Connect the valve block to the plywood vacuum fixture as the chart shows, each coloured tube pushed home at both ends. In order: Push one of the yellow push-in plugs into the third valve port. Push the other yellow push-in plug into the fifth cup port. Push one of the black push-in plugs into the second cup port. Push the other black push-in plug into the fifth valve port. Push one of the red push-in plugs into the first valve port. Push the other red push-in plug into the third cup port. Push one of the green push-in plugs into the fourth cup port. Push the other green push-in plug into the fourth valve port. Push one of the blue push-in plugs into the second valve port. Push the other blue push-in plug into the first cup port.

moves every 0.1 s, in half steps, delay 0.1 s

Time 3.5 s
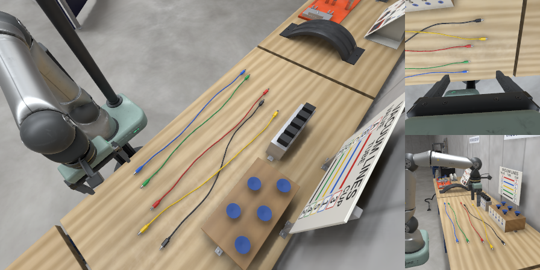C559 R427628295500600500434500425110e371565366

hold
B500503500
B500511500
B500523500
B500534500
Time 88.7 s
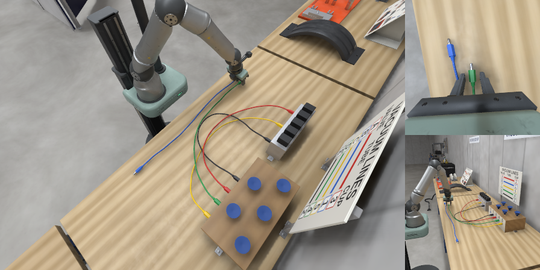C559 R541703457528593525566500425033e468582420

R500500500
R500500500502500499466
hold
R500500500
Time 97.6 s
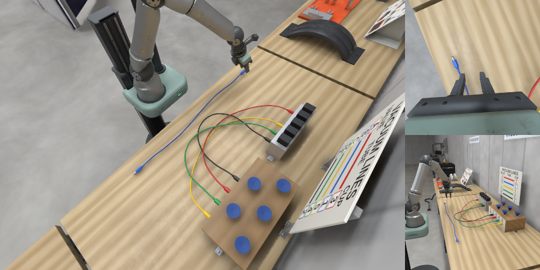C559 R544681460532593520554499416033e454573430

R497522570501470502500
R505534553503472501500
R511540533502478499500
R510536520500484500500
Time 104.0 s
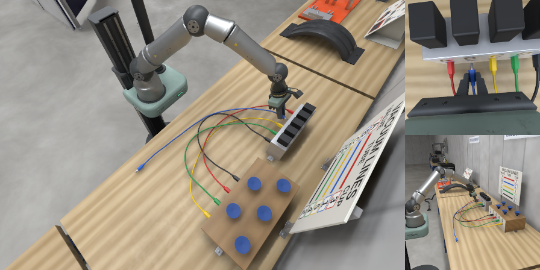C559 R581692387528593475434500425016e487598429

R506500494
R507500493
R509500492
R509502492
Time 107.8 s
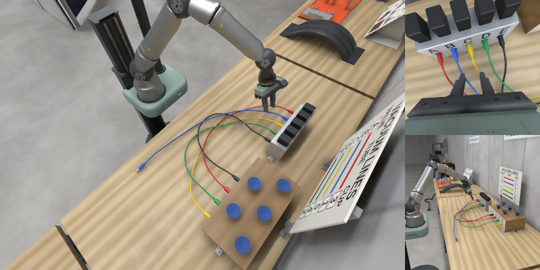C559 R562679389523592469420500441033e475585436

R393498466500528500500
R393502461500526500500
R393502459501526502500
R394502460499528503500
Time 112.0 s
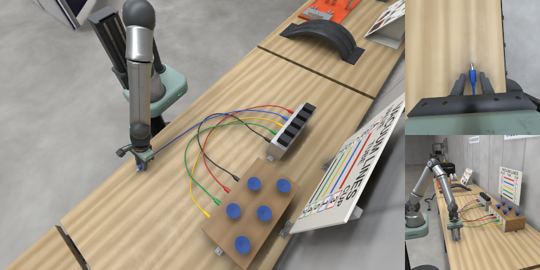C559 R418703331476593472423500564033e446578401

hold
R501500502500500500500
hold
hold
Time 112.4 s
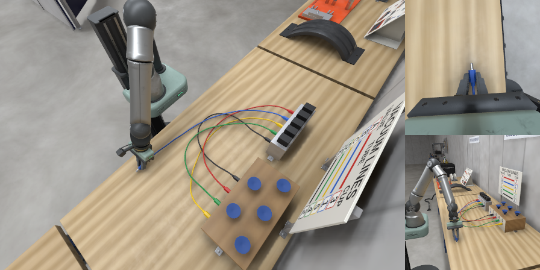C559 R418704331476593471423500564015e447578402

hold
R502488499
R506472498500496500500
R519452500500488500500
R533436500500478500500
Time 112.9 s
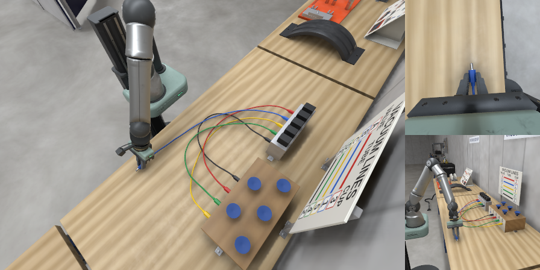C559 R419701331476593471422500563015e446576404

R551436498500470500500
R567448498500466500500
R582468498500462500500
R592486499500462500500
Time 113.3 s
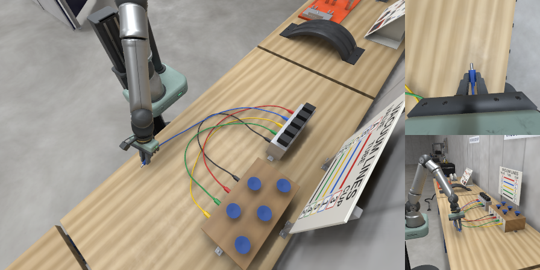C559 R430688331483593466411500545015e439570416

R599496499500462500500
R602500500500462500500
R600500501500462500500
R600500501502462499500
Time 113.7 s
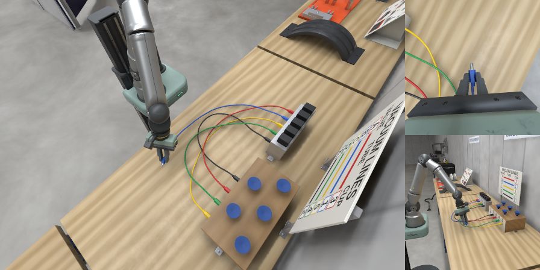C559 R454686331494592462401499513016e441570417

R600500501501462497500
R600500501499462498500
R600500501500462500500
R601500502500462500500
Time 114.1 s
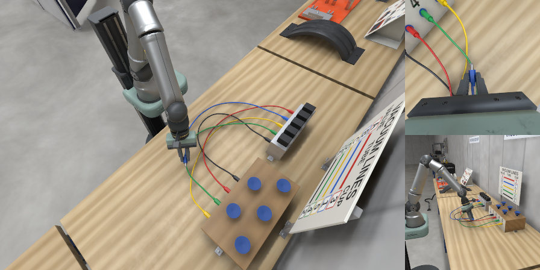C559 R476686331506593463401500484016e445572414

R601500502499462498500
R598500502499462498500
R598500502502462499500
R598500502502462499500
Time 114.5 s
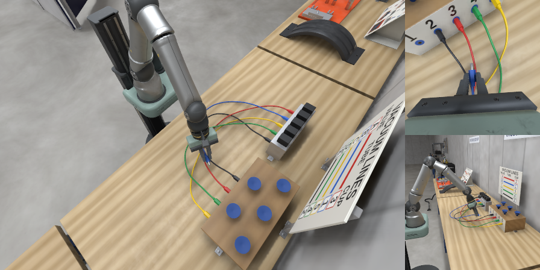C559 R496686331515592465409499459016e448575411

R597504500499462498500
R591510497499464498500
R575520488500470500500
R561526480500476500500
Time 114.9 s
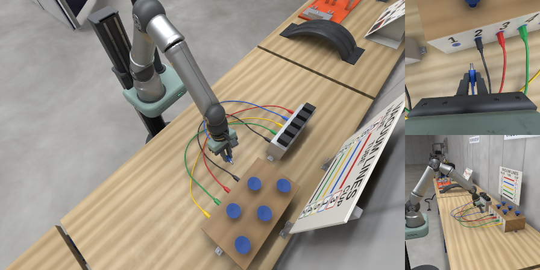C559 R517687332525593471424500435016e454580404

R543522482499484498500
R526514486499492498500
R514506491
R506502494
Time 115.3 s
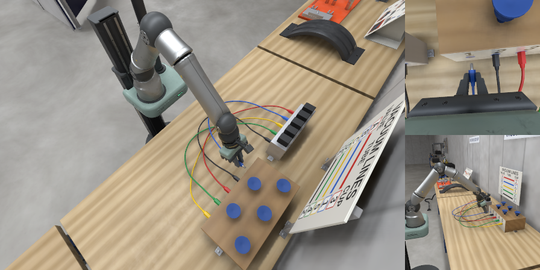C559 R528692328528592475434500425016e458587396

hold
hold
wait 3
R502500499500498500500
R505502497
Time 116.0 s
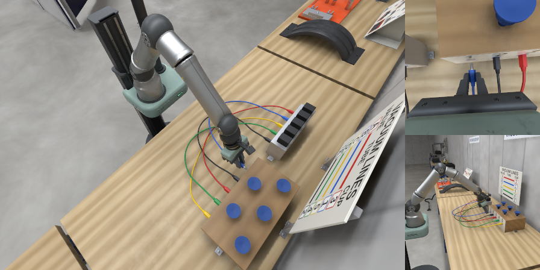C559 R528692327528592474433500425016e459587396

R507502493500498500500
R509500492
R507500493
R507500493
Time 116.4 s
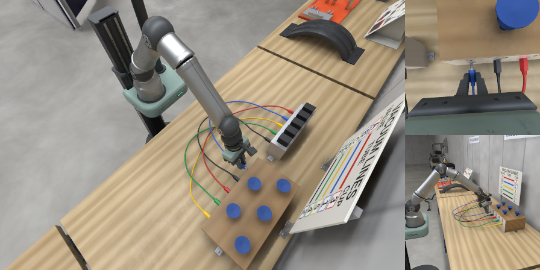C559 R529692326529592475435500424016e459588394

R507500493
R509500492
R511500491
R511500488
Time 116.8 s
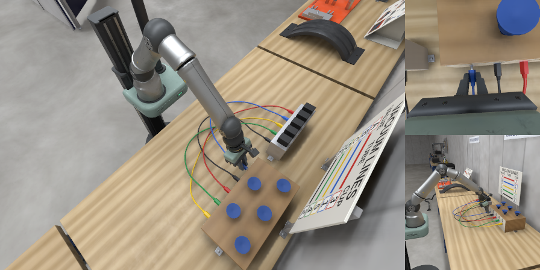C559 R531692325528593475435500424016e460589394

R511500491
R513500487
R513502487
hold
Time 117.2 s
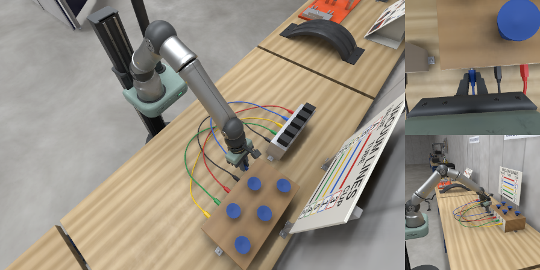C559 R532692324528593476435500424016e461590393

hold
R502500499
R497500502
R495500503
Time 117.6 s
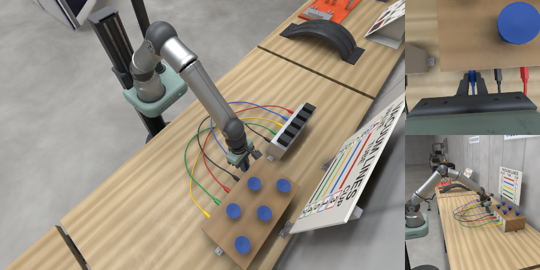C559 R532692323528593475435500424015e461591393

hold
hold
R500500500500500500500
hold
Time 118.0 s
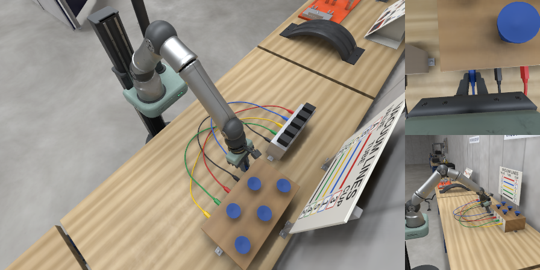C559 R532692323529592474435500424015e461590393

hold
hold
R500500500500500500518
hold
hold
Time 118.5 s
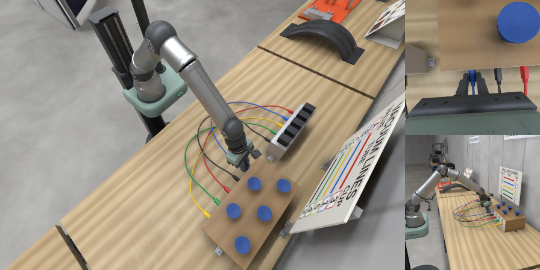C559 R532692323529592474435500424032e461590393

hold
R497494502
R491478508
R482456516501500502540
R469434526501500502540
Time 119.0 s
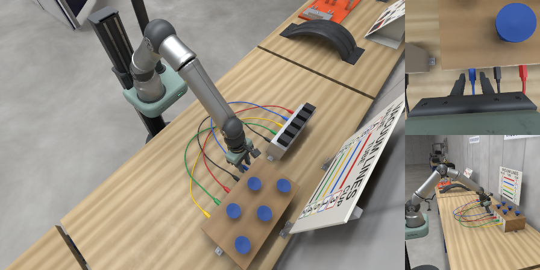C559 R532690324529592474435500424033e460589394

R460420535500500500540
R453414542500500500536
R451418543
R455426541
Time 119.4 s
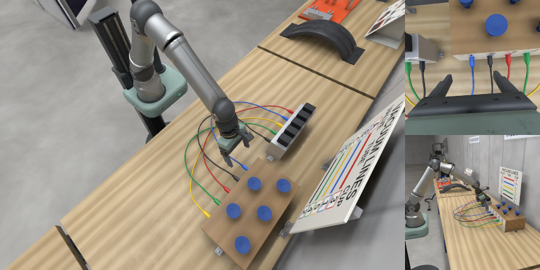C559 R522671332529592474435500424110e447575407

R464440532
R478464518
R491484508
hold
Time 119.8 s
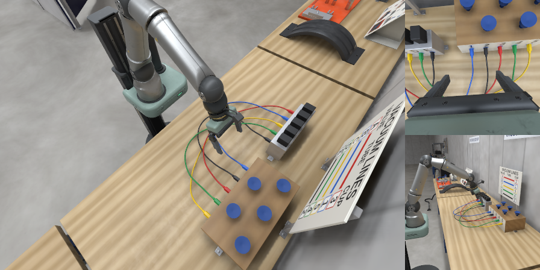C559 R515660338529592474435500424110e440571413

hold
hold
hold
hold
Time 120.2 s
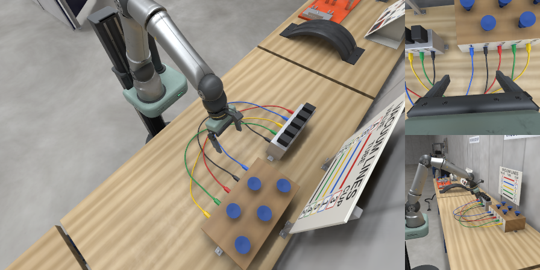C559 R515659338529592475435500424110e440571414

hold
hold
hold
hold
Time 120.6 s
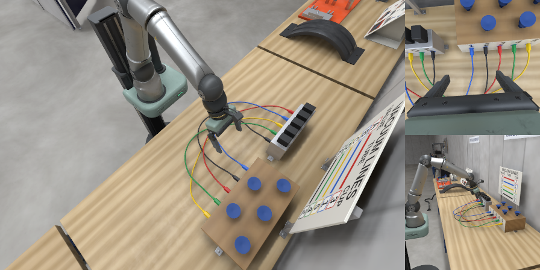C559 R515659338529592475435500424110e440571414

done
